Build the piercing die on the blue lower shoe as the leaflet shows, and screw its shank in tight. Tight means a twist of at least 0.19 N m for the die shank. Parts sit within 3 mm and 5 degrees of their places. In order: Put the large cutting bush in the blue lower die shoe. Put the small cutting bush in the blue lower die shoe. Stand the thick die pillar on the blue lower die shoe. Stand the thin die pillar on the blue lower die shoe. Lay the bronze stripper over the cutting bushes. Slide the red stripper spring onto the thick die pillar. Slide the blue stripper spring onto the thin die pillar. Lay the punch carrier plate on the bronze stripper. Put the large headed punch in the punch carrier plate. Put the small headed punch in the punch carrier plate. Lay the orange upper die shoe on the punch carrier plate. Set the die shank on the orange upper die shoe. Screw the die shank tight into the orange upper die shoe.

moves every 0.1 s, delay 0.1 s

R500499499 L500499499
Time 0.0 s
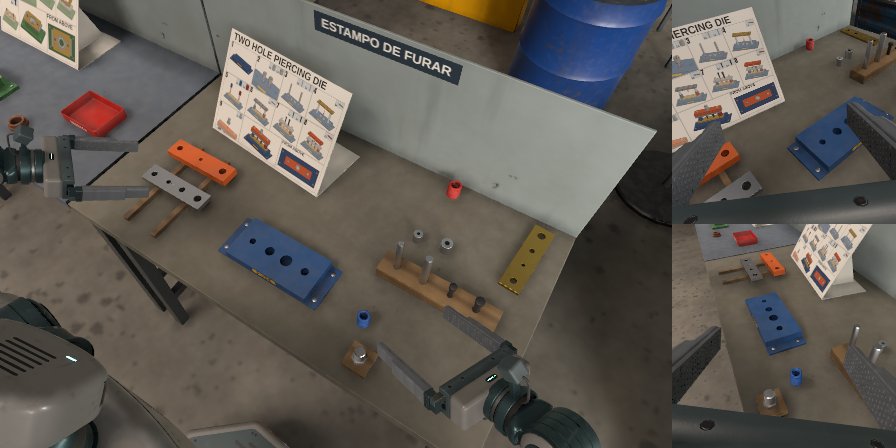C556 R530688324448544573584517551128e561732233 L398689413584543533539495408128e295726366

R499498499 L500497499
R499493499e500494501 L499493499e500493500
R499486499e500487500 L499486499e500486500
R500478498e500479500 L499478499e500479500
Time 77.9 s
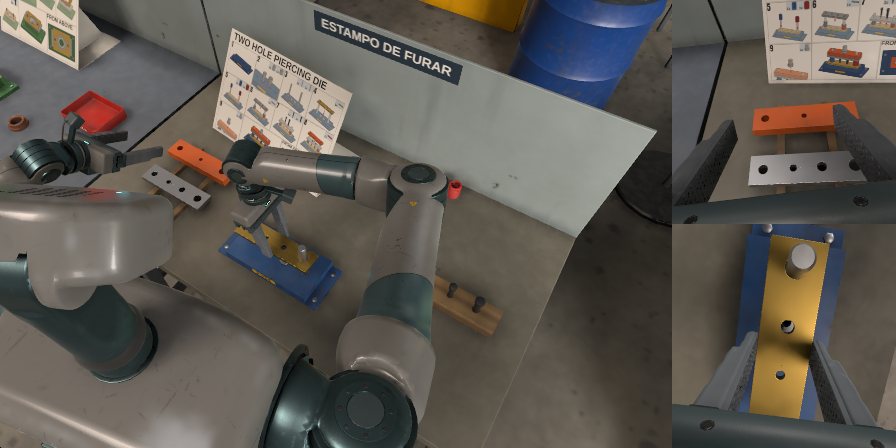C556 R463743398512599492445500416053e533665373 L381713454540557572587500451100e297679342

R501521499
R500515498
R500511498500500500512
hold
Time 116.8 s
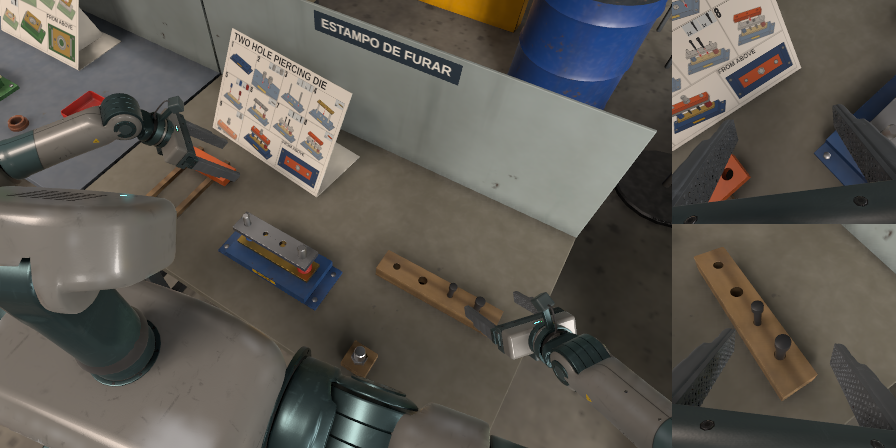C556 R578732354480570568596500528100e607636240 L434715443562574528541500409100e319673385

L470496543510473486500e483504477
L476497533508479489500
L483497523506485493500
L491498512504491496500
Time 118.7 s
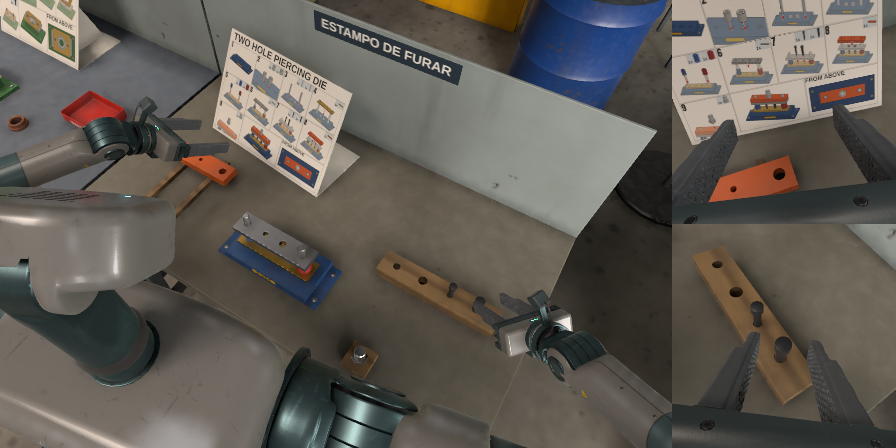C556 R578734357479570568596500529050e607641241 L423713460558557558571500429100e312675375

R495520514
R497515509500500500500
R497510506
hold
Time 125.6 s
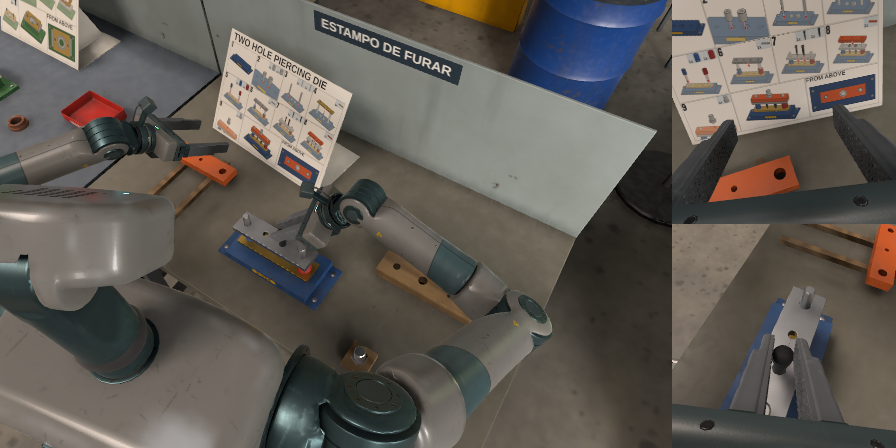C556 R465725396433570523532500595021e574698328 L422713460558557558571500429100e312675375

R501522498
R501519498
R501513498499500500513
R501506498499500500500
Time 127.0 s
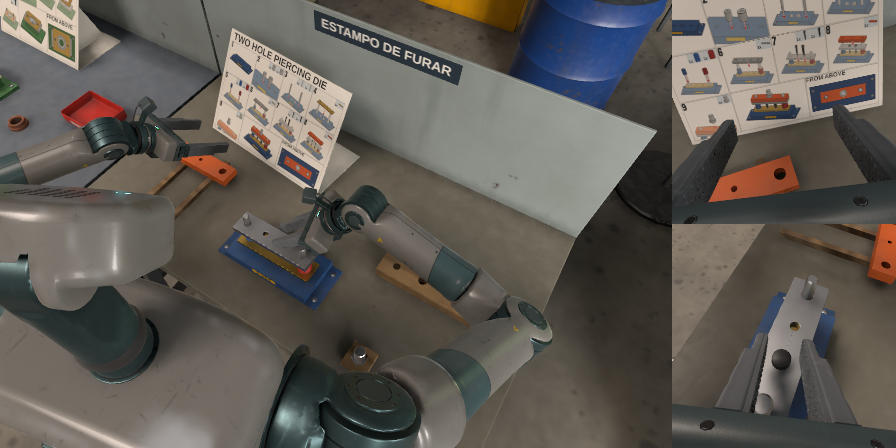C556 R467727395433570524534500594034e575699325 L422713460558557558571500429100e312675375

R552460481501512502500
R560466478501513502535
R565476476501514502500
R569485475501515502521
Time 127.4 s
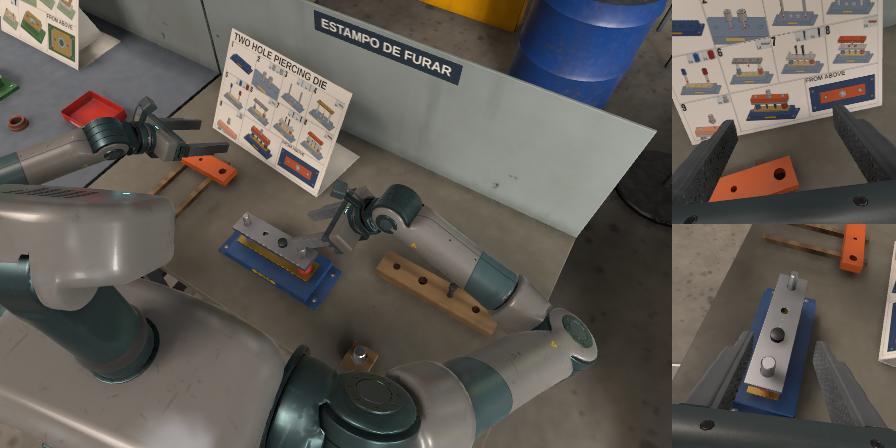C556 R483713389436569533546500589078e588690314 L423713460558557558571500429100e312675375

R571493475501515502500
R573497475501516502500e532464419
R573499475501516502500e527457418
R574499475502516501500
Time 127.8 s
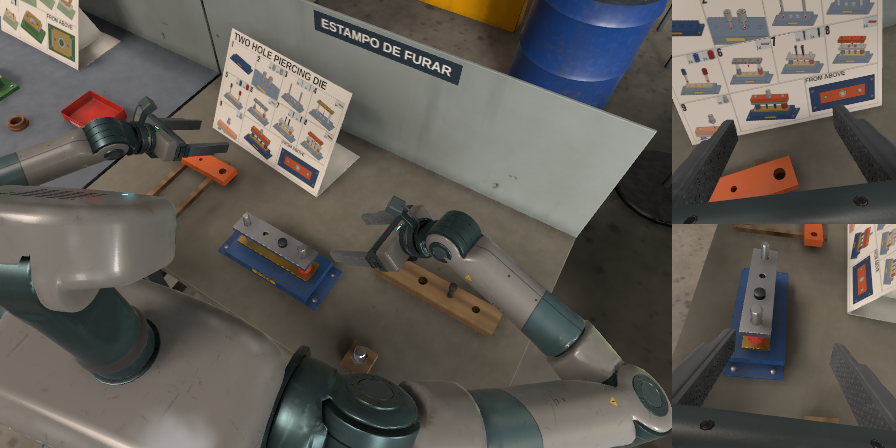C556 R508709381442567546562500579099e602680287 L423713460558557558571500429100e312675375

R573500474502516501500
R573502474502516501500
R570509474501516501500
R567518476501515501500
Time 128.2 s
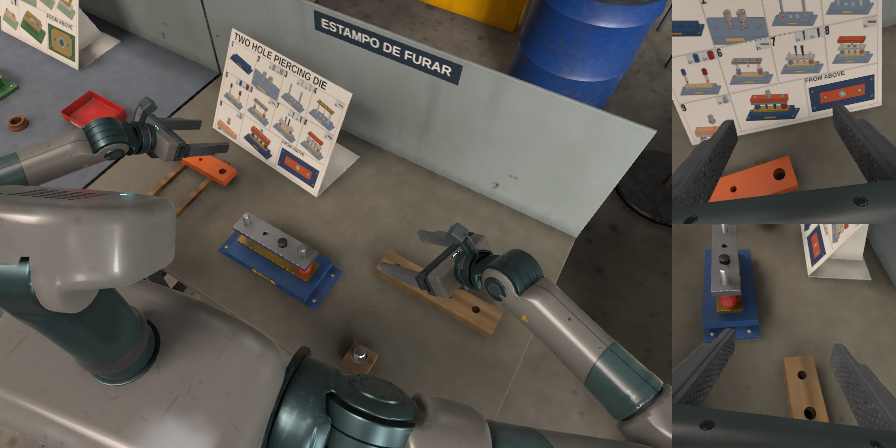C556 R534709372451565558576500565099e608661259 L423713460558557558571500429100e312675375

R562531478502514501500
R556540481502513500500
R547544485501511500500
R537543490501509500500
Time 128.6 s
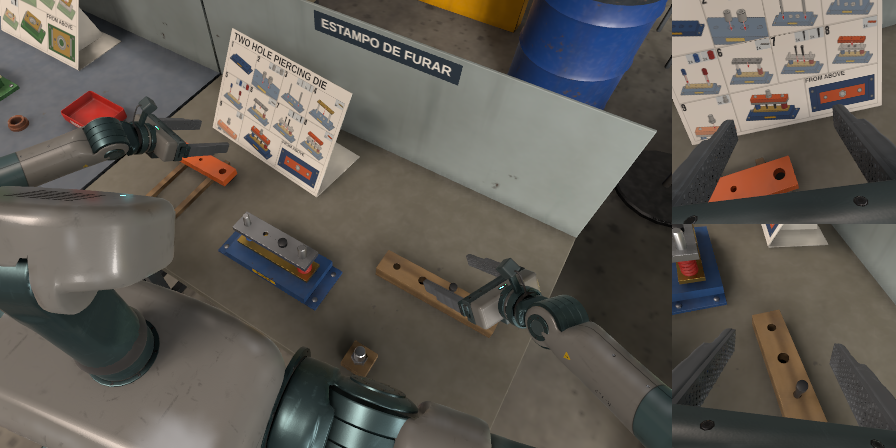C556 R557718365461563567586500550099e608644244 L423713460558557558571500429100e312675375

R523534495501507500500
R512524499500505500500
R504512500
hold
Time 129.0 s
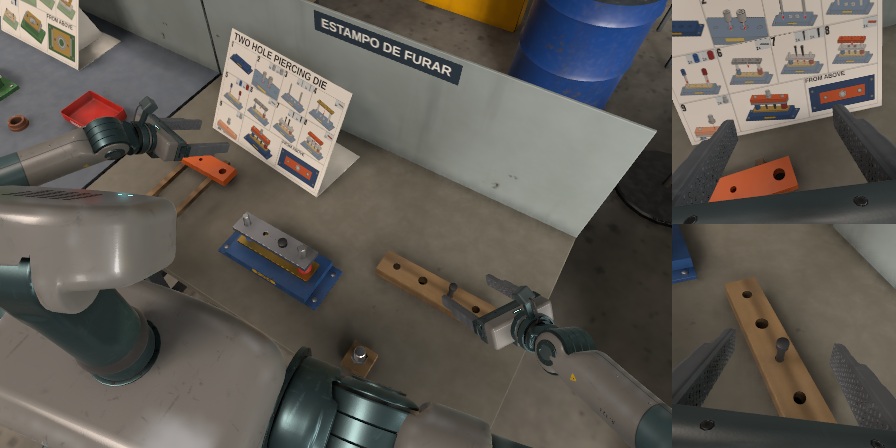C556 R567732362467562571591500542099e607646243 L423713460558557558571500429100e312675375

hold
hold
hold
hold
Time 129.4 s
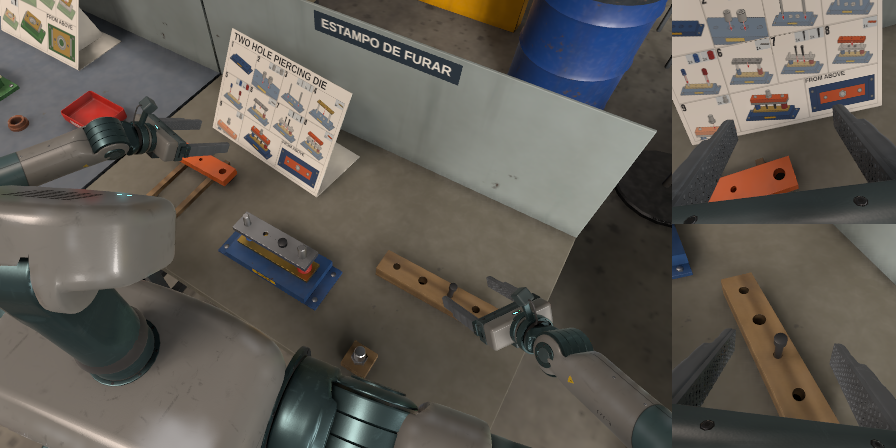C556 R567733363468563571591500541099e607647244 L423713460558557558571500429100e312675375

R499499500
R498499501
hold
hold
hold
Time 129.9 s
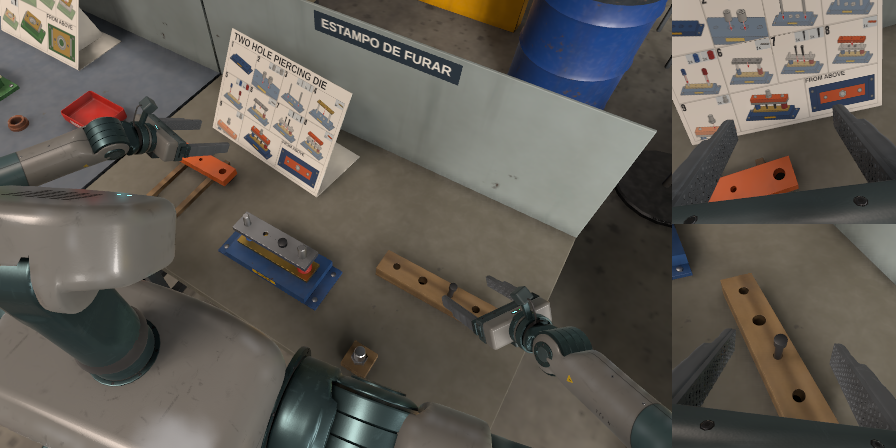C556 R567733363468563571591500541099e607648244 L423713460558557558571500429100e312675375

R497502503501500500482
R495506508501500500460
R492512514500500500460
R490516518500500500474
R490518517
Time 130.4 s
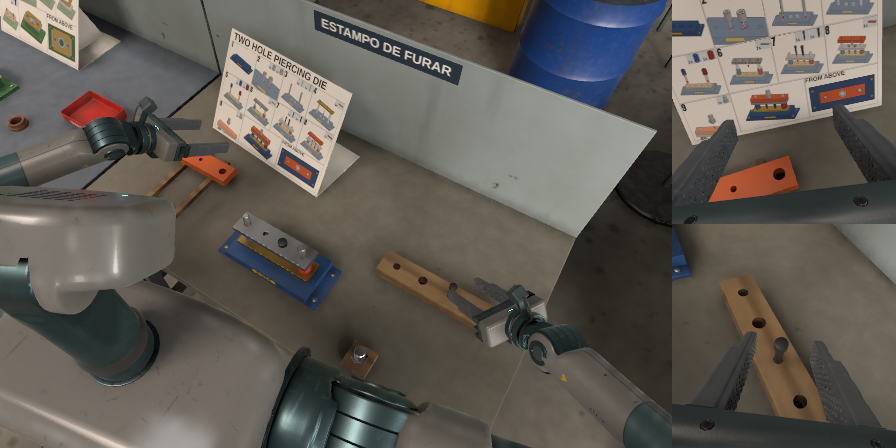C556 R566735366468562571591500541057e607652245 L423713460558557558571500429100e312675375

R491517514e498526513
R494513509
R496509506
hold
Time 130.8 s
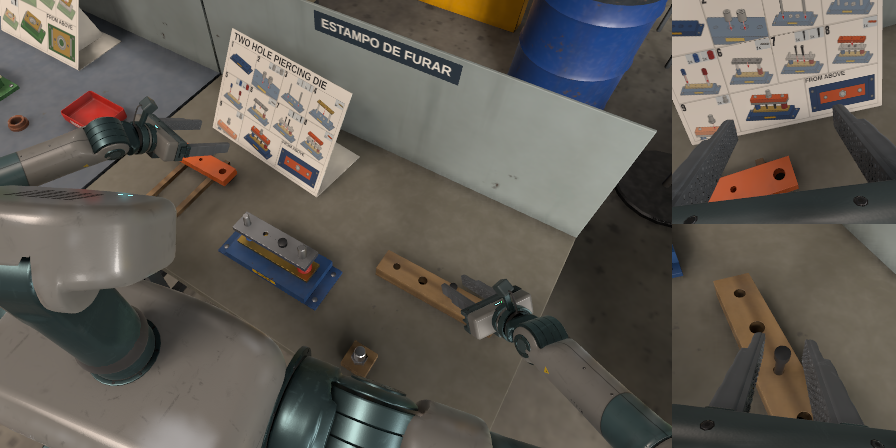C556 R563741371467562571591500542039e606662250 L423713460558557558571500429100e312675375

hold
hold
hold
R499499500500500500467
hold
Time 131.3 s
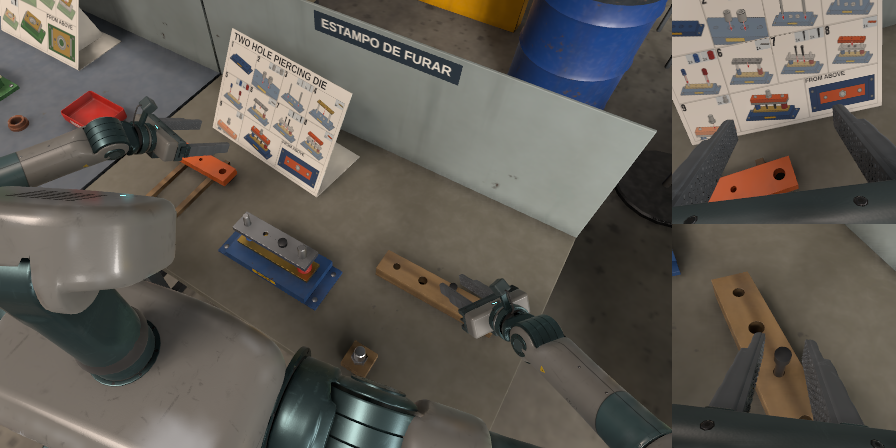C556 R562743372468562571591500541039e606663251 L423713460558557558571500429100e312675375

hold
hold
R500497499
R500494499
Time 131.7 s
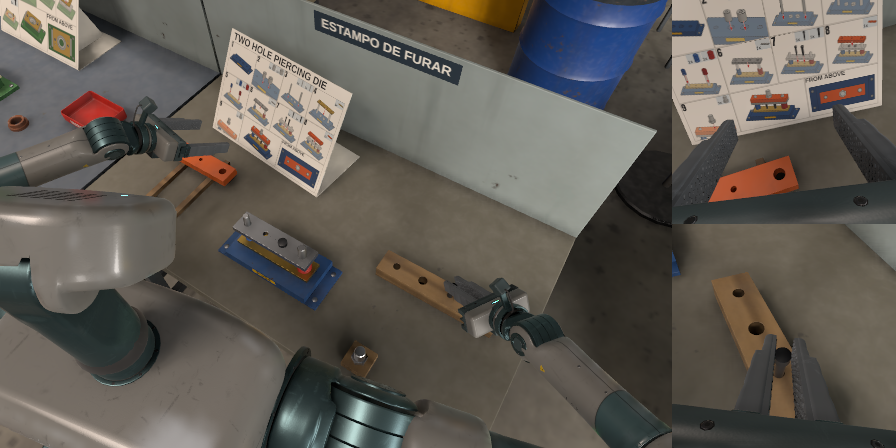C556 R562743372467562571591500541016e606664251 L423713460558557558571500429100e312675375

R500486499
R499477499
R496467499
R492460501
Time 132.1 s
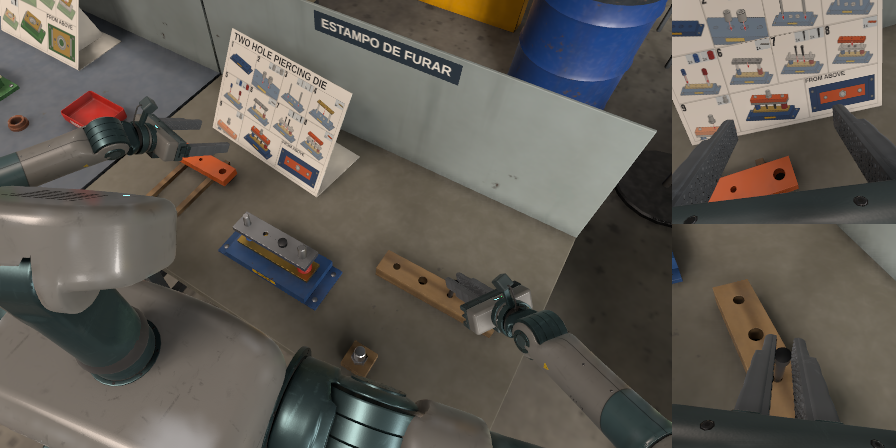C556 R562737372468562571591500541016e607661250 L423713460558557558571500429100e312675375

R482455505501498500500
R471453509501497500500
R460454513500496500500
R453456516500496500500
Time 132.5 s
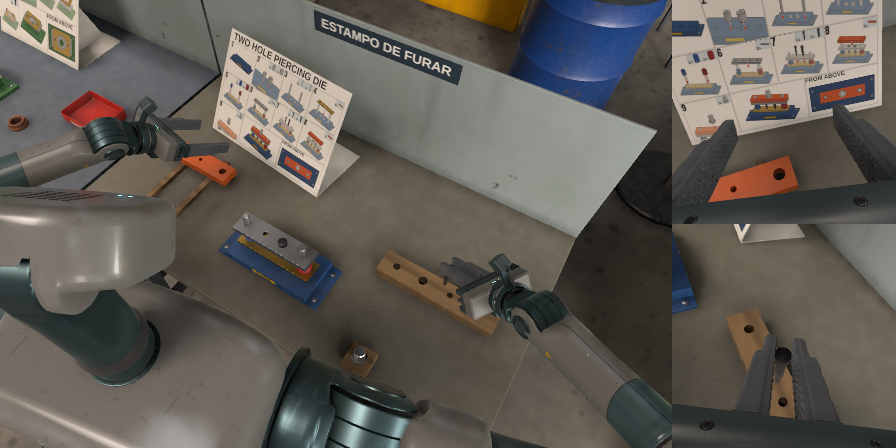C556 R556722374466562571590500543016e607657250 L423713460558557558571500429100e312675375

R448463520500495500500
R444472524501494500500e495542547
R441482528501494500500e490548558
R439491530501494500500
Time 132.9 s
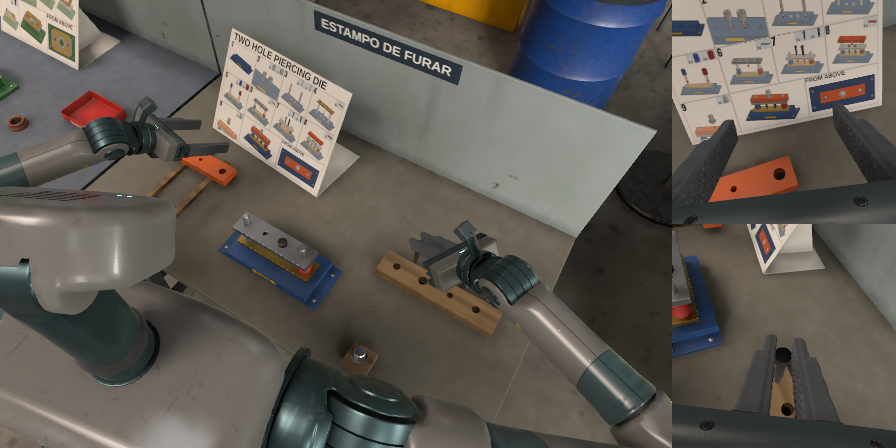C556 R537710382462563568587500549016e607667261 L423713460558557558571500429100e312675375

R437496530500494500500
R435499527500494500500
R434499523500494500500e470541567
R432499519501494500500e466535565
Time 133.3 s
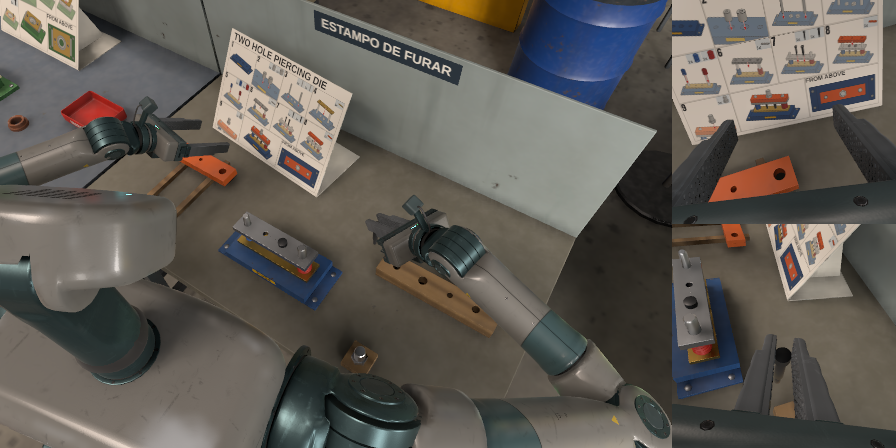C556 R515709393457563565583499555016e600685284 L423713460558557558571500429100e312675375

R431499515501494500500
R430499511500494501500
R430498508500494501500
R430498507500494500500
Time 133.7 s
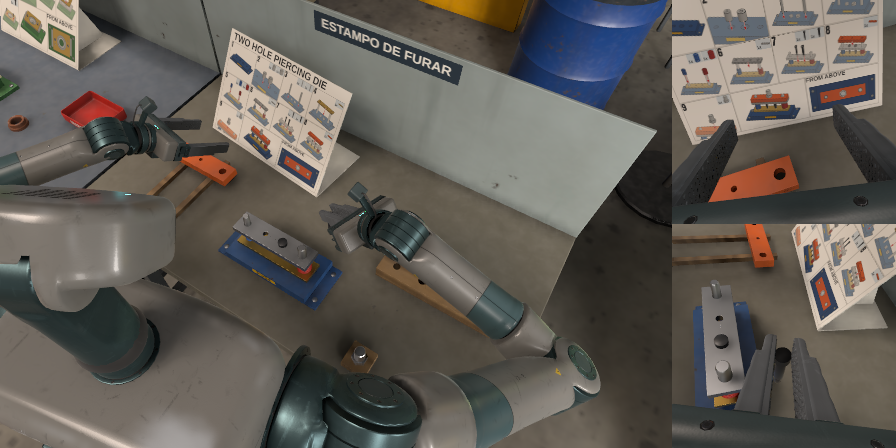C556 R490709399452562562579500561016e587697306 L422713460558557558571500429100e312675375

R431498507500494500500e452517553
R433498508500494500500e452513549
R441501508500495500500e457510540
R453506506501495500500
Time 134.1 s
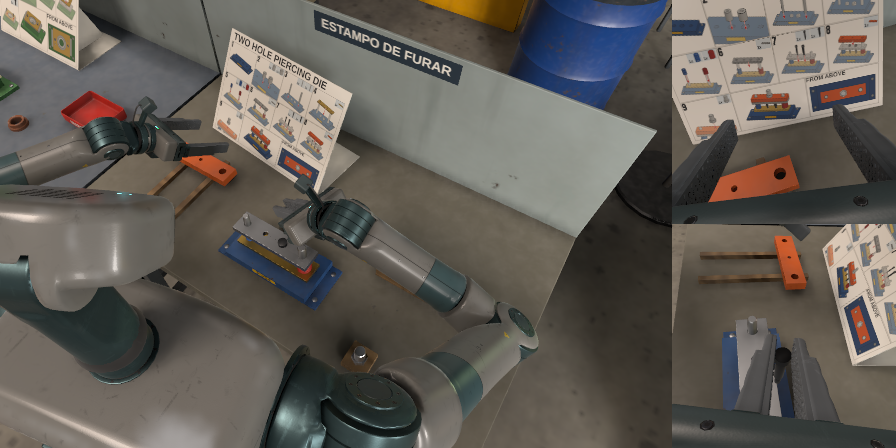C556 R466709402448563558575500567016e570704325 L422713460558557558571500429100e312675375

R469510503
R485512500500498501500
R495509499500499501500
hold
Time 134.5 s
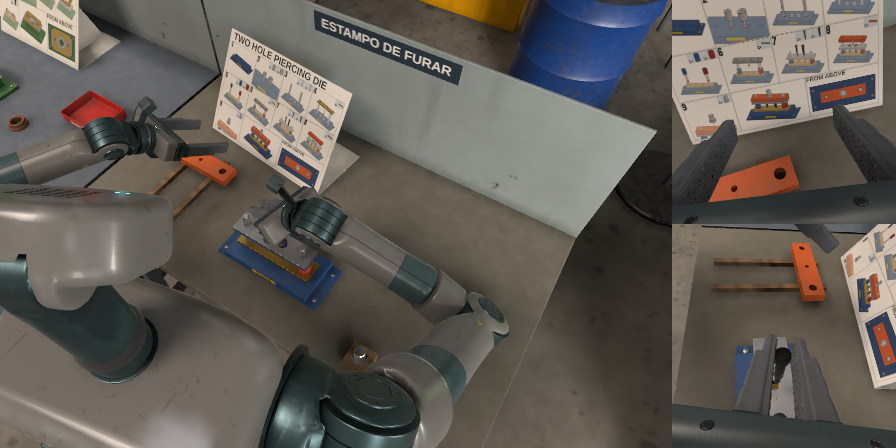C556 R455713404446562556572500569016e560708332 L422713460558557558571500429100e312675375

hold
hold
hold
hold
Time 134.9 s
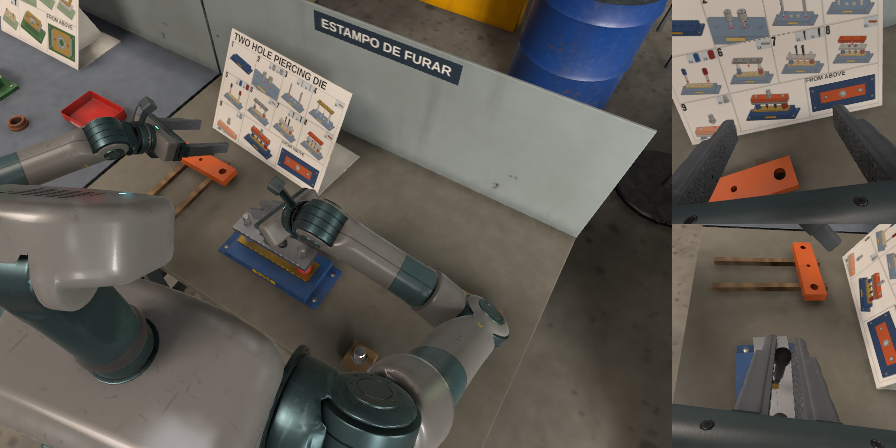C556 R455714404446562556572500570016e560709331 L422713460558557558571500429100e312675375

hold
R502499498
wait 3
R500502498
R500505498
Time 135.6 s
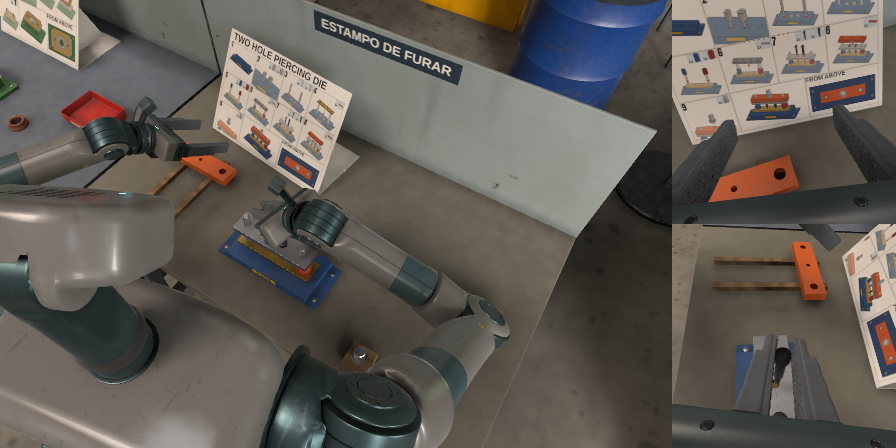C556 R455714404446562556572500570016e560709331 L422713460558557558571500429100e312675375

R500510498500500501500
R500513498
R500515498
R501515498
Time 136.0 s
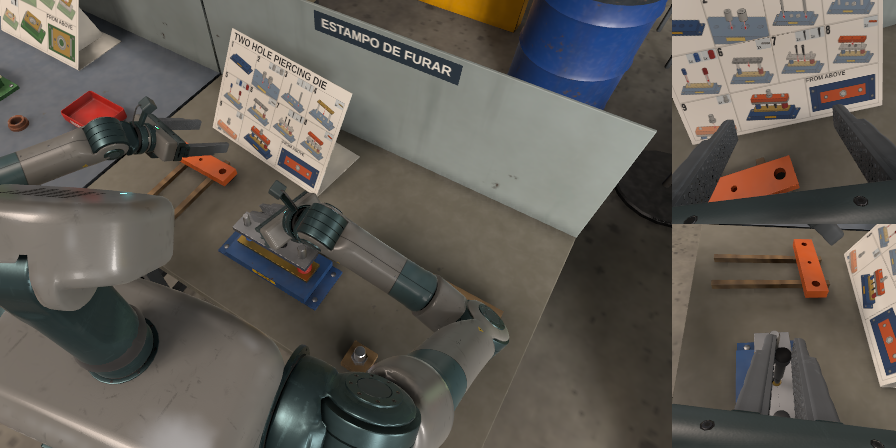C556 R455717404445562556572500570016e560710328 L422713460558557558571500429100e312675375

R501513498
R501511499
R501508499
R501506499
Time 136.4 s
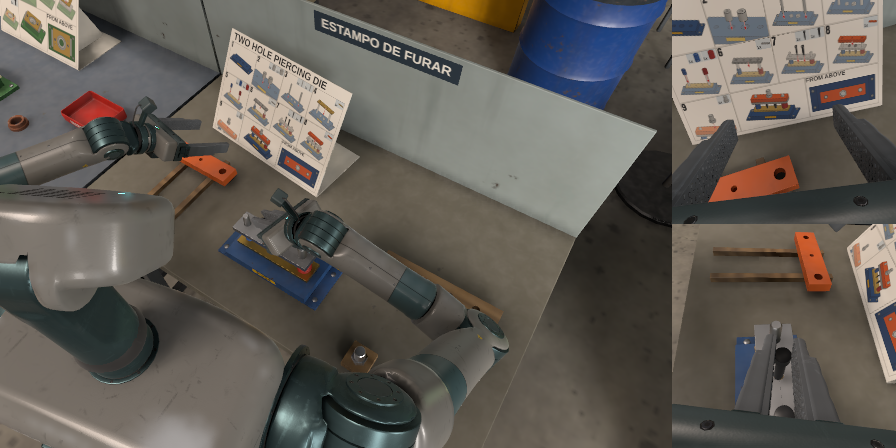C556 R455722403445562556572500570016e560713325 L422713460558557558571500429100e312675375

hold
hold
hold
R500504498
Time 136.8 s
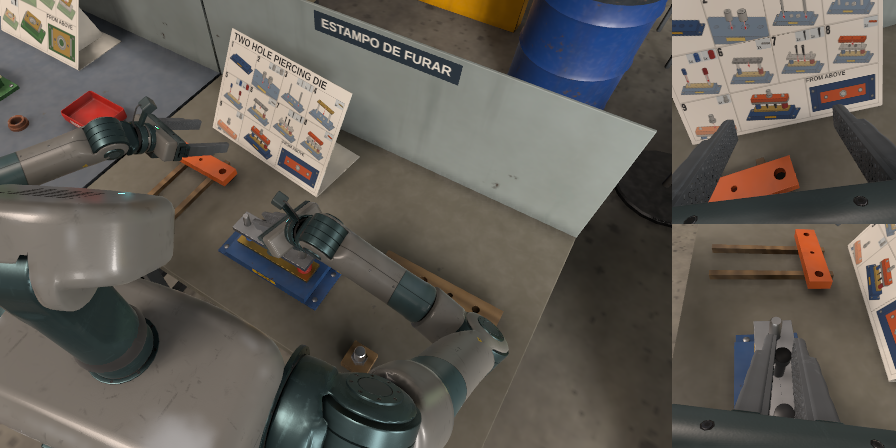C556 R455724404445562556572500570016e560713324 L422713460558557558571500429100e312675375

R500511498
R500519498
R501522499
R501520499
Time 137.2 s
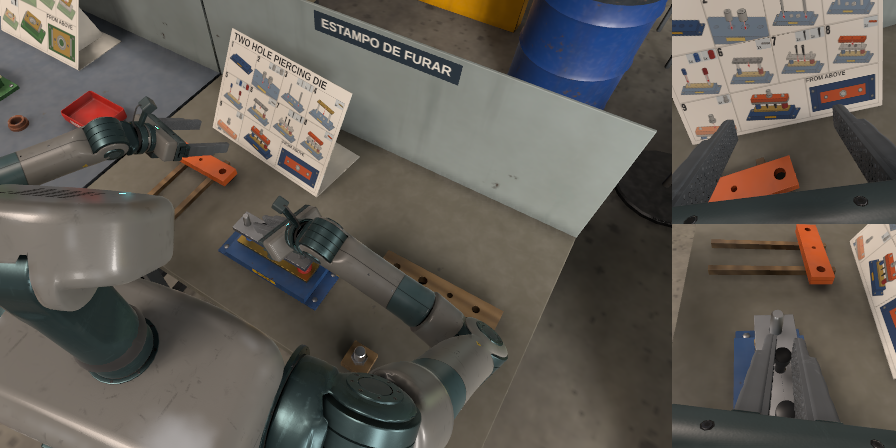C556 R455728403445562556572500570016e559715323 L422713460558557558571500429100e312675375

R501513499500500501513
hold
hold
R500500498
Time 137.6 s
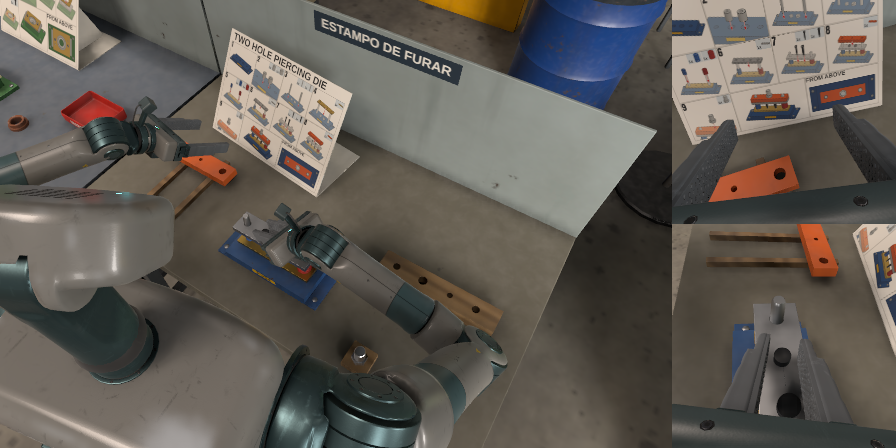C556 R455733404445562556572501570029e559717319 L422713460558557558571500429100e312675375

hold
hold
hold
R501493499 L499497499499503502500
R502486499e503493508 L498495501497507503500
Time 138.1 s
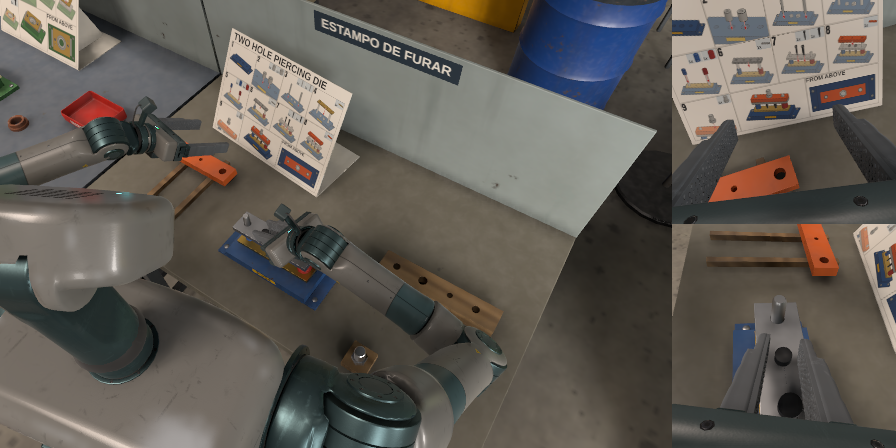C556 R455733403445562556572501570029e559717319 L422713460558557558571500429100e312675375

R508475499501501500500e508488510 L494492504495513507500
R517467498501503500503 L492490507493518509500
R533462497501505500500 L489490509492523512500
R548463496500508500525 L489492509492527513500
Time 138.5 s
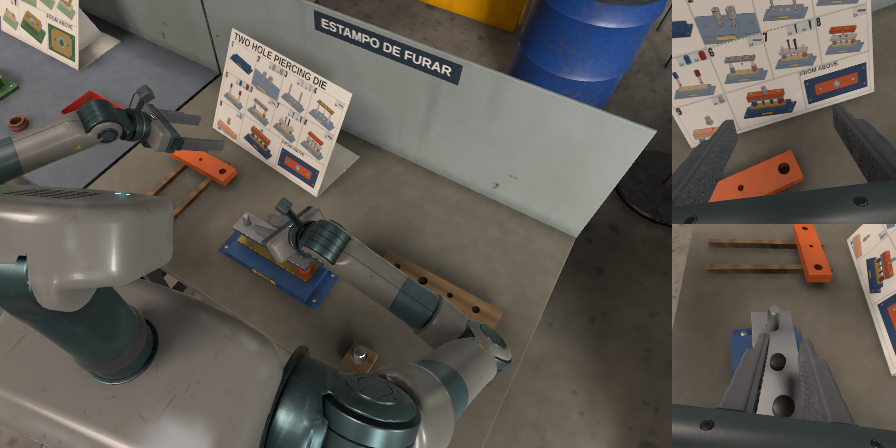C556 R457726403446561557573500569032e561714321 L420712462561564547561500421100e312669378

R563469496501510500500 L488494508493529515500
R571476496501512501533e544477469 L488497508494529515500
R577485496501513501500 L487499509495528516500
R579491496501513501512 L485501510497528517500
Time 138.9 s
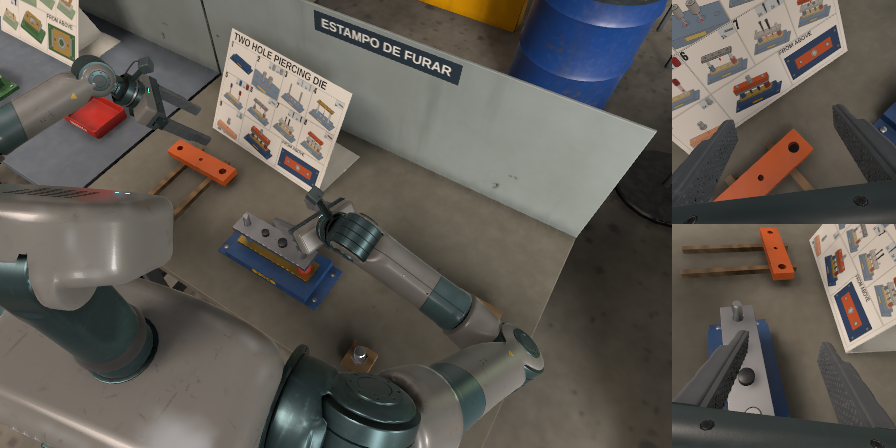C556 R477715402452561564580500560088e574707315 L416710466560577520531500405100e319666388

R580496495501513500500 L484502511498528518500
R581498495502513500500e537475446 L482503512500528518500
R581499495502514500500e534472446 L482511512501527517500
R582499495502514500500 L482521513503526517500
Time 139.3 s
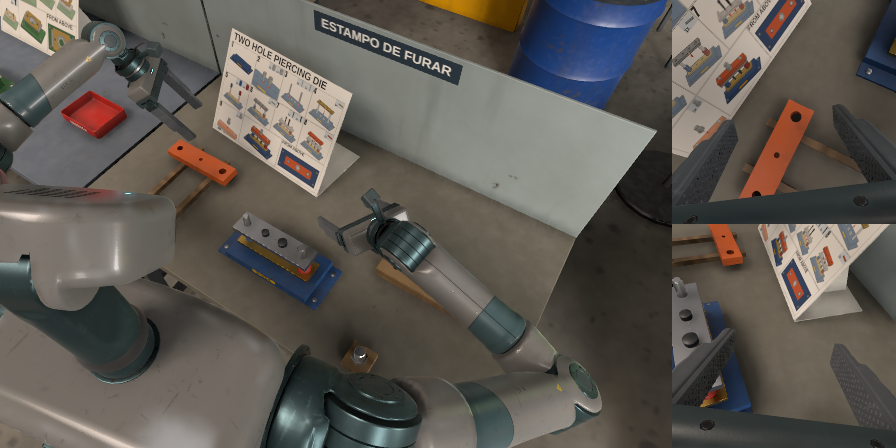C556 R505713401463560571589500546100e589699297 L410711470547588499497500400100e333663400

R581498494502514500500 L483537513504525516500
R580499494501513500500 L484550513505524515500
R577499495501513500500 L487557511506522514500
R571499496501512500500e515471466 L489555508506520513500
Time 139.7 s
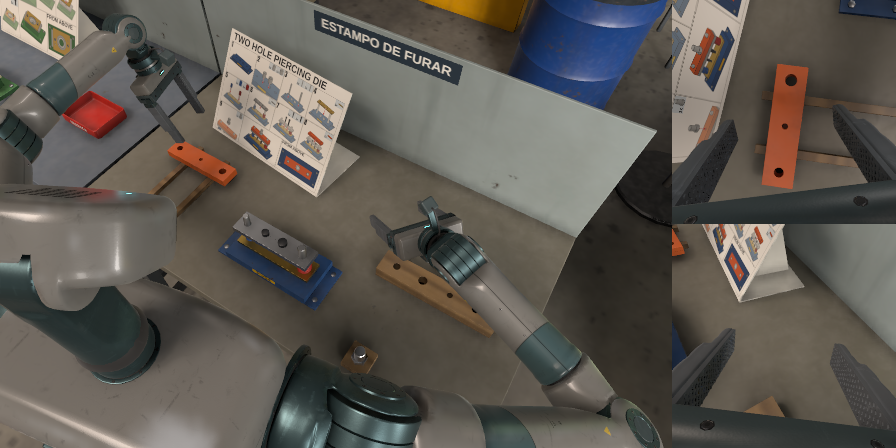C556 R534713400475558577595500531100e599688278 L404722475528596490466500406100e344663407

R556499496501510500500e511477475 L492543505506516510500
R539499496501507500500 L495529502504512508500
R521499497 L497514500503507504500
L499506500
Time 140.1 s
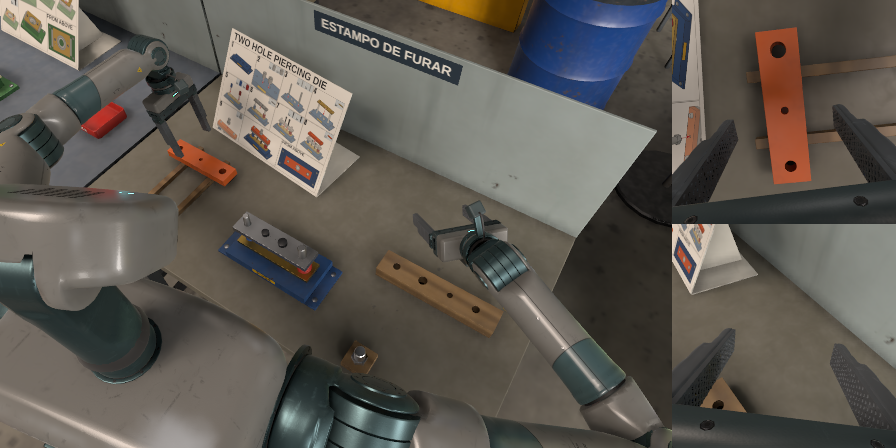C556 R555713399484557580598500519100e603679268 L402738477514599491447500415100e350668409

L499501500
hold
hold
hold
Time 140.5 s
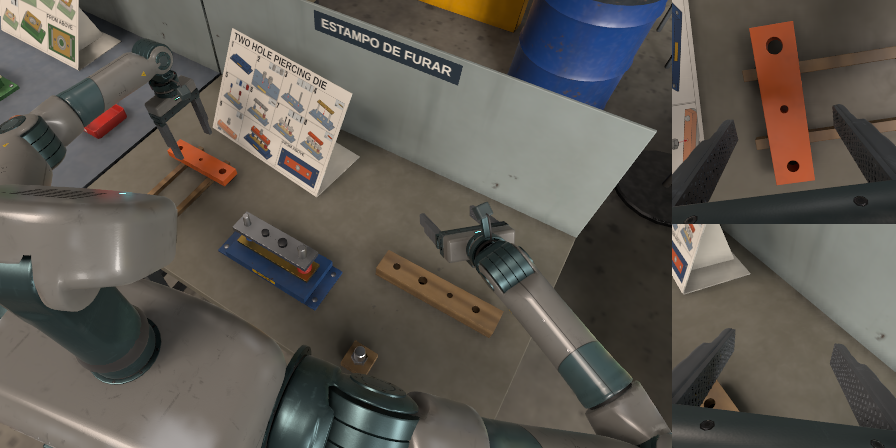C556 R558713398485557581598500518100e603678267 L402740477512599492444500417100e351668409

hold
R499499499
R498499499
hold
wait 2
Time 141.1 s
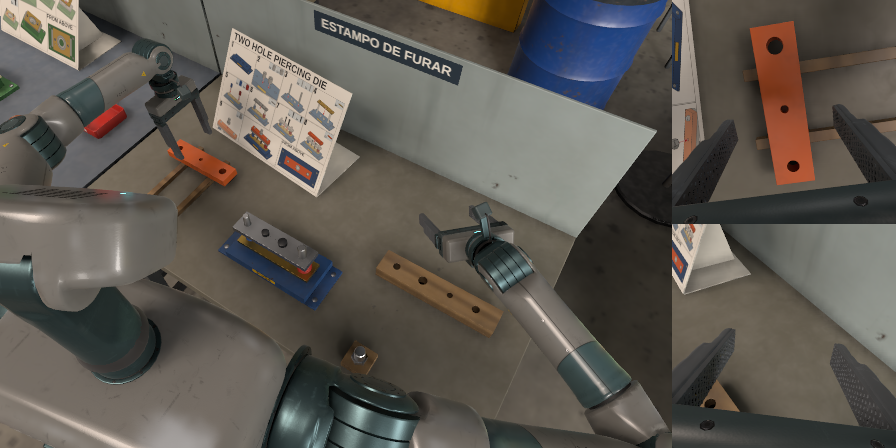C556 R557713398485557581598500518100e603679267 L402740477512599492444500417100e351668409

L500506498500500500493
L500514498500500500478
L501526497
L502533497500499500496
L503535497
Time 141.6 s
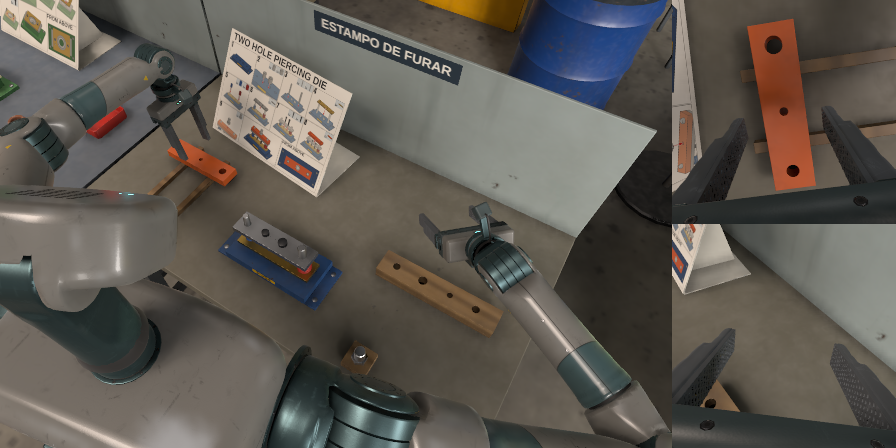C556 R557713398485557581598500518100e603679267 L402744477512599492444500417078e352670409

L502530497
L501522498
L500515498
R499499499
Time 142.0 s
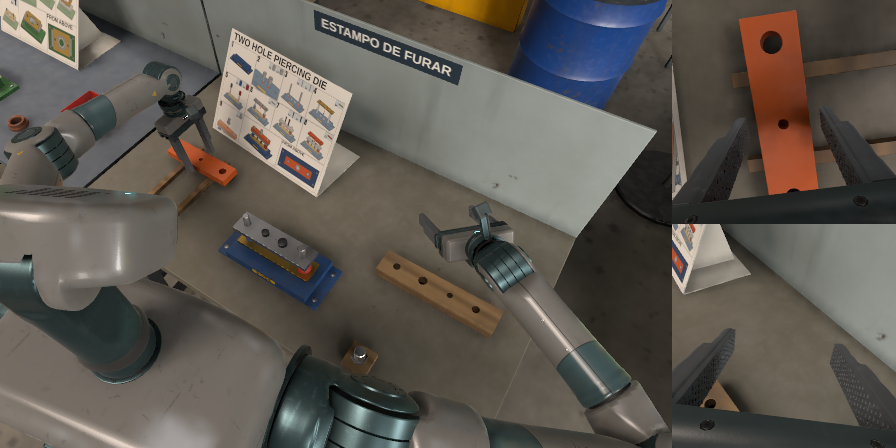C556 R557713399485557581598500518100e603679267 L403756476512599492445499416074e354675408

L500502498
hold
hold
hold
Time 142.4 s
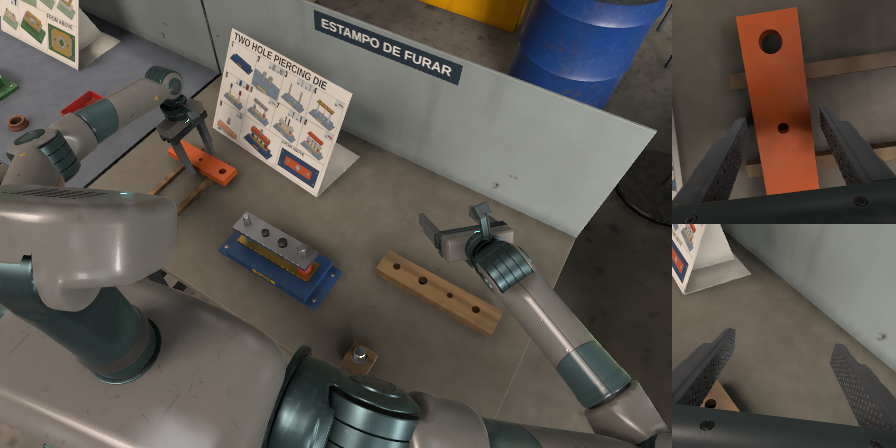C556 R557713399485557581598500518100e603679267 L403758476512599492445500416074e355676408

L499499499501500500466
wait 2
L500499499500500500500
L500497499
L500492499
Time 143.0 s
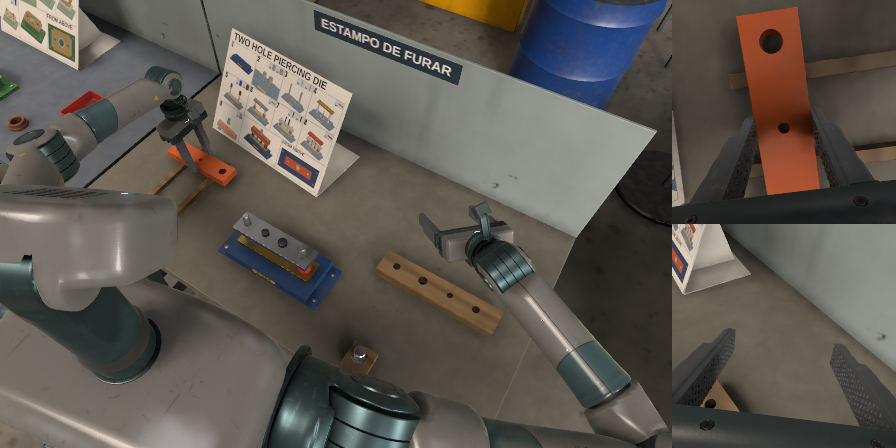C556 R557713399485557581598500518100e603679267 L403758476512599492445500416054e355676408

L501482497
L503468495
L507455490
L512443484
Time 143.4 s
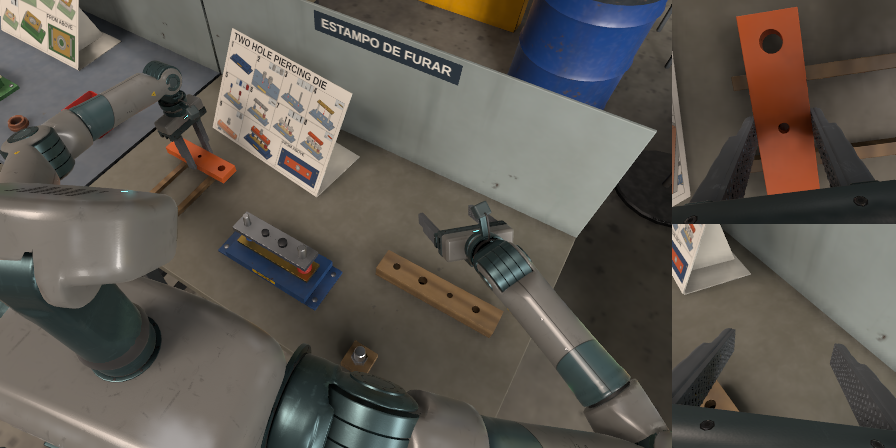C556 R557713399485557581598500518100e603679267 L403752475511599492445500416054e353674407

L516436478
L518434475
L520435473
L521437471
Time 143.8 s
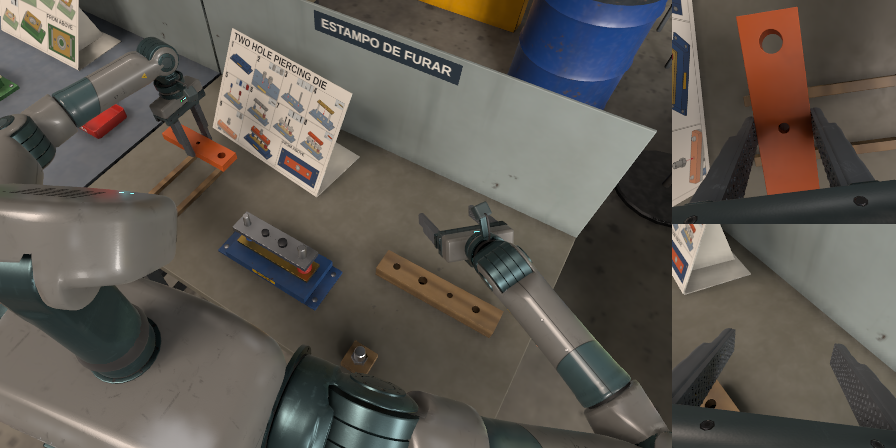C556 R557713399485557581598500518100e603679267 L409731468511599493445500416054e347667407

L525445466
L529457460
L534473453
L539485447
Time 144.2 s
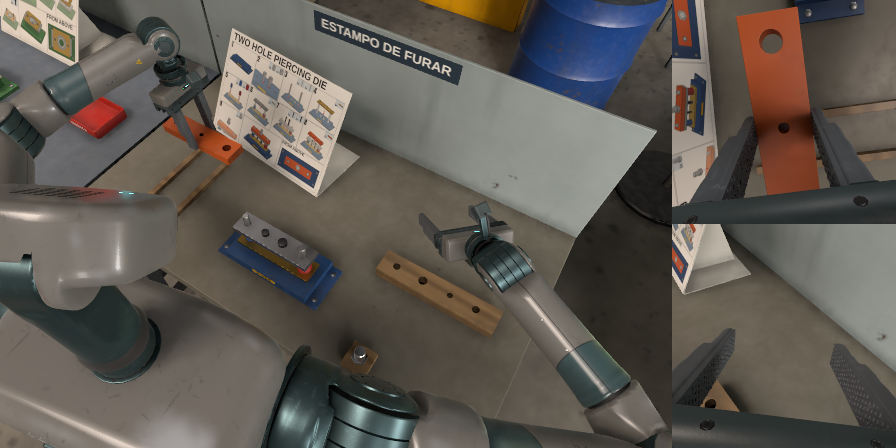C556 R557713399485557581598500518100e603679267 L418714456511599493445500416054e345661408

L543493443
L544497442
L544498441
L544498441
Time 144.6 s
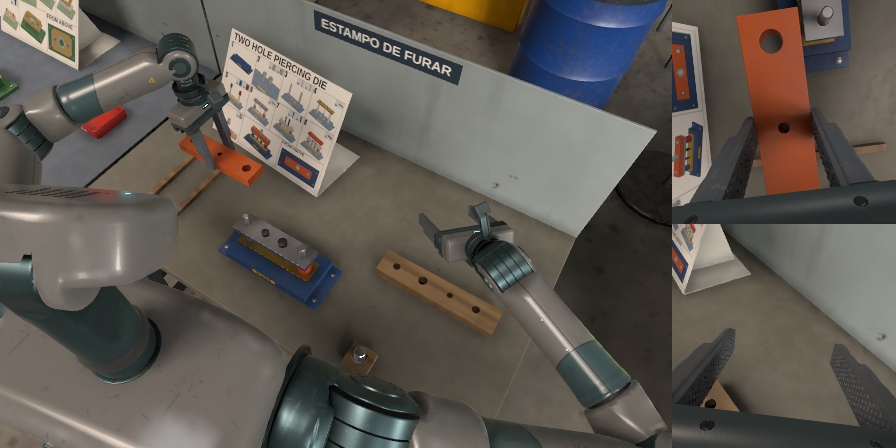C556 R557713399485557581598500518100e603679267 L433712437511599493445500416054e348662409

L544499441
L544501441
L543506442
L542510444
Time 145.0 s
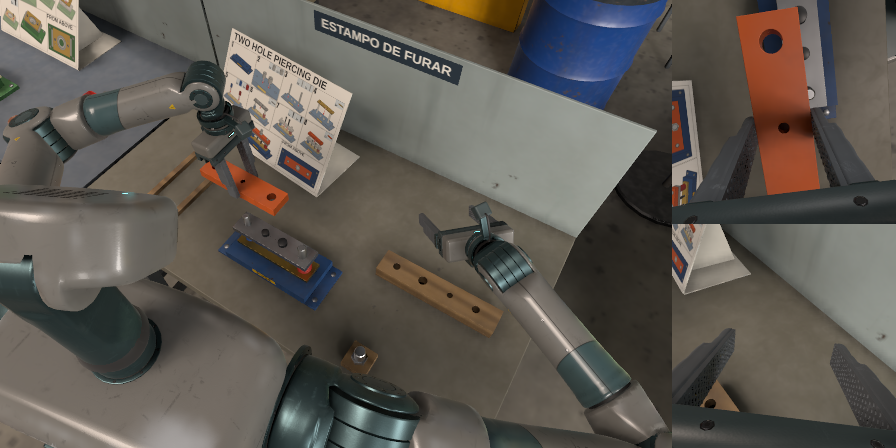C556 R557713399485557581598500518100e603679267 L448713417511599493445500416054e357666412

L536516450
L529519460
L519519473
L509516485
